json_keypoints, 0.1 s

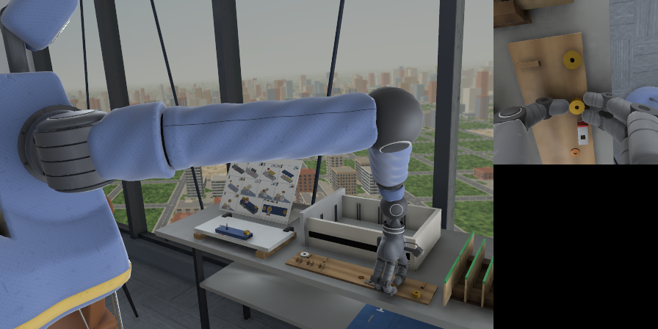R 850 -430 12, -1 0 -100, -100 3 1, 20, tips 0 -22 158, 15 21 160, -15 21 160. Base. Camera -163 -959 684, 64 73 -23, 74 -67 -8
{"arm": {"points": [850.4, -430.4, 131.7, 869.8, -430.8, 11.6, 829.4, -429.5, 11.9], "thumb": [0.0, -22.1, 158.2], "index": [15.2, 21.0, 159.9], "middle": [-15.2, 20.7, 160.0]}, "base": [0.0, 0.0, 0.000]}

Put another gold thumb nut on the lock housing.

{"arm": {"points": [850.2, -430.4, 131.9, 866.6, -430.6, 11.8, 832.3, -429.5, 12.1], "thumb": [0.0, -20.3, 158.2], "index": [15.2, 16.0, 159.9], "middle": [-15.2, 15.7, 160.1]}}
